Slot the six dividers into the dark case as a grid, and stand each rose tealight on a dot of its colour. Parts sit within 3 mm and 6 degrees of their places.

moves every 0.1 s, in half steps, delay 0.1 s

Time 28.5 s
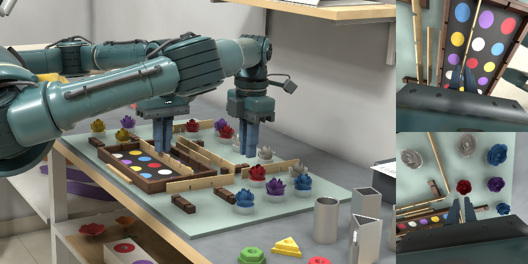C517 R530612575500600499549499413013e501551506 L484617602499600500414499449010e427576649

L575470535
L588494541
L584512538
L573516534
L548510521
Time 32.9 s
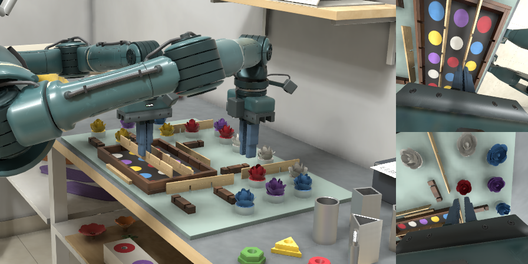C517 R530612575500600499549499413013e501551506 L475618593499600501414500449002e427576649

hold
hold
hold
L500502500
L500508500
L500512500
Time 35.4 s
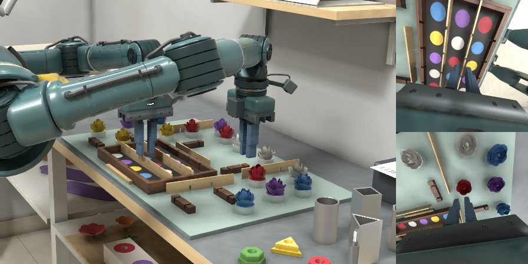C517 R530612575500600499549499413013e501551506 L477614595499600501414500450016e427571649

L589494569
L591504570
L580510564501498498500
L564510552
L536506529
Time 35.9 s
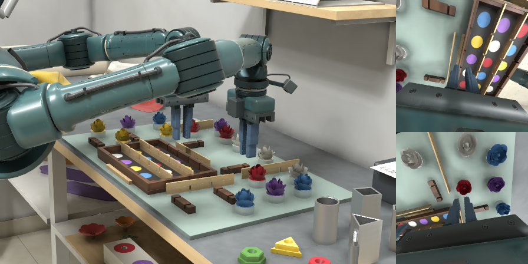C517 R530612575500600499549499413013e501551506 L496613610498600500414499449016e431570644

hold
L503502499
hold
hold
L500526500e498510503
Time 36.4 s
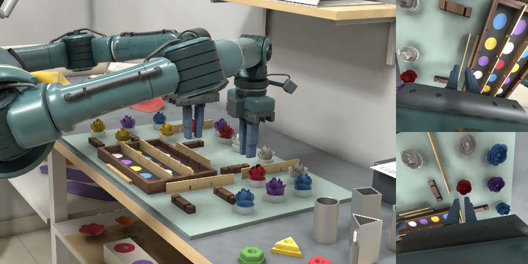C517 R530612575500600499549499413013e501551506 L501614614499600501414499449016e432570642

L500552500500502500500e497520505
L498556499
L500540500
L500520500
hold
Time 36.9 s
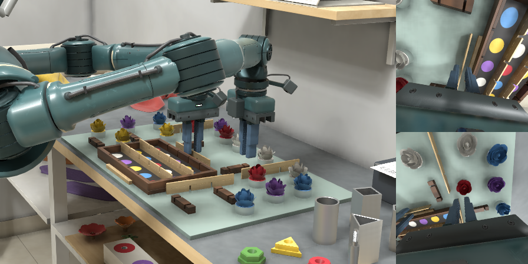C517 R530612575500600499549499413013e501551506 L501624614499600501414499449016e432575643

hold
hold
L500500500500500500484
hold
hold
hold
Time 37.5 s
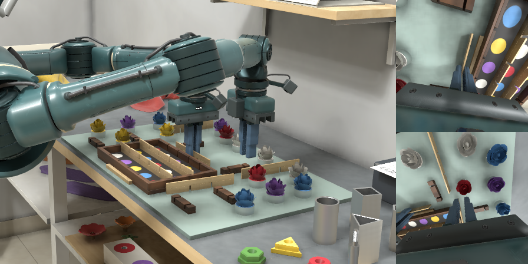C517 R530612575500600499549499413013e501551506 L501624614499600501414500449003e432575643

R505502515 L498490499500494500500
R516506540 L497472498498482499500
R522512557 L491458495498466499500
R525516559 L485456494499452502500
R520514545 L480462490499442502500
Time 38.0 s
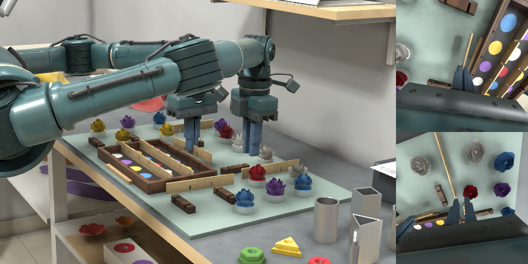C517 R533613582500600499549499413013e501553514 L500620613499600500421500439002e432573644

R510508522 L475472487499438502500
L471480485500438500500e485488517
R500500500 L468486483500438500500e485486517
L468490483499438502500e486494515
L468496483499438502500
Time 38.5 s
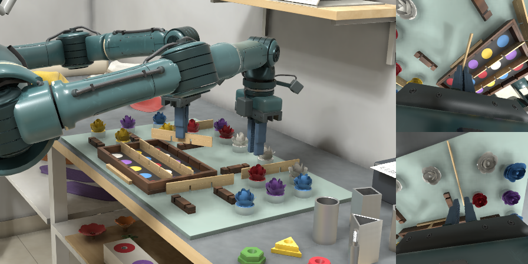C517 R535615588500600499549499413013e499555522 L493612610500600501463500407002e429569647

L468498483499438502500
L465502484499438502500
L464502483499438502500
L462502482500438500500
L461508479500444500500
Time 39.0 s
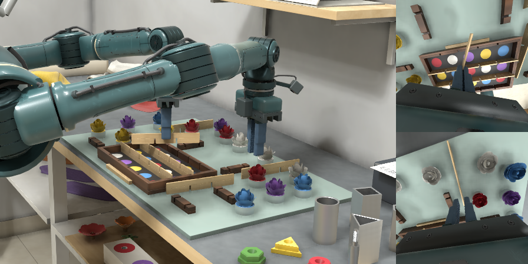C517 R535615588500600499549499413013e499556522 L485612606499600500518500402002e426570650

L460518481499454502500e487506513
L470518484499468502500e488506512
L485510491e494504506
L497504498500496500500e500504500
Le500500500
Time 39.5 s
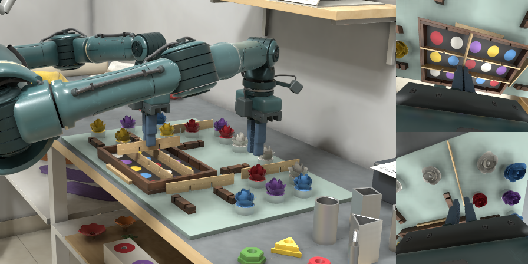C517 R535615588500600499549499413013e500555522 L477615602499600500550501414002e423572653

hold
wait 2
R500504500 L500504500
R500510500 L503510499
R500514500 L503512499
R499512502 L500512500
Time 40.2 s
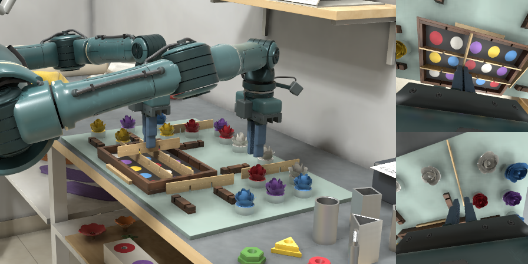C517 R535616588500600499549499413013e500556522 L477616602499600500551500414002e423572653

R499510502 L500512500
R500510500 L500512500
R500508500 L500510500
hold
hold
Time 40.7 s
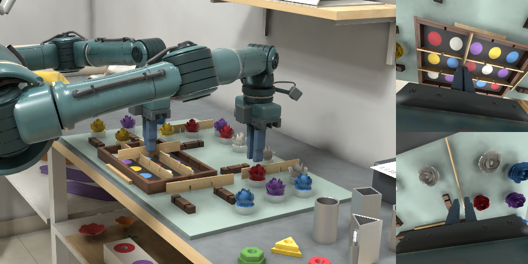C517 R535619588500600499549499413013e500557522 L477618602500600500550500414002e423573653

L500506500501500503500
L501504498
L504502498
L502502501
L500502504
L495504504
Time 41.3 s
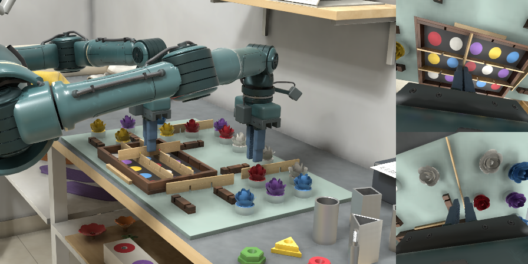C517 R535619588500600499549499413013e500557522 L477618602499600501550502414002e424573653

L495504501
L498504496
L500504496
hold
L500502500
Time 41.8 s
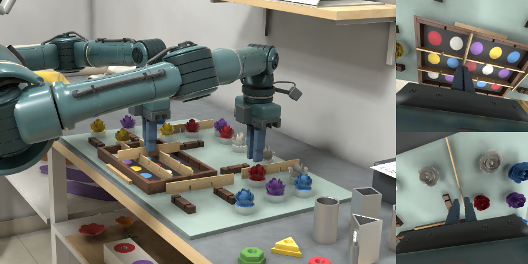C517 R535619588500600499549499413013e500557522 L477618602499600501551501414002e423574653

hold
hold
R500504500 L502502501
R500508500 L501504503
R500512500 L501506503
R500512500 L500508500
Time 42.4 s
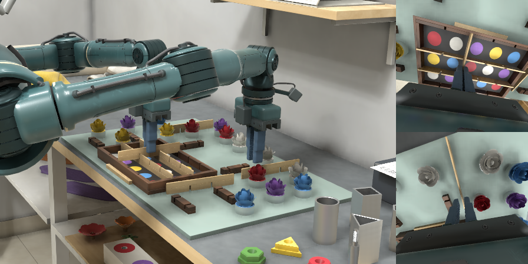C517 R535620588500600499549499413013e500557522 L477619602499600501550501414002e423574653

R500512500 L498508499
R500512500 L499508497
R500514500 L498510499
R500512500 L500510500
R500512500 L500510500
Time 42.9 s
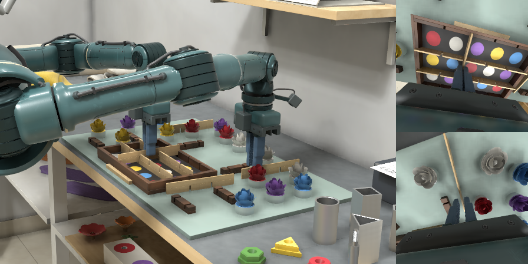C517 R535623588500600499549499413013e500559522 L477620602499600501551501414002e423575653

R500512500 L500510500
R500512500 L500510500
R500508500 L500508500
R500504500 L500506500
hold
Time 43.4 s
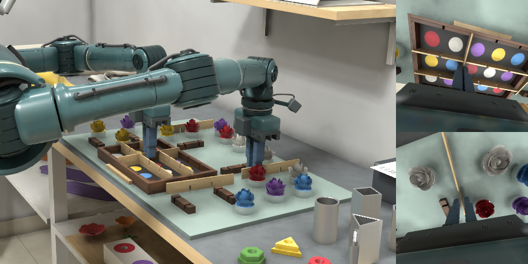C517 R535625588500600499549499413013e501560522 L477622602499600501551501414002e423575653

hold
L500500500
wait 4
R500500500500500500487 L500500500500500500510
L500500500500500500508
hold
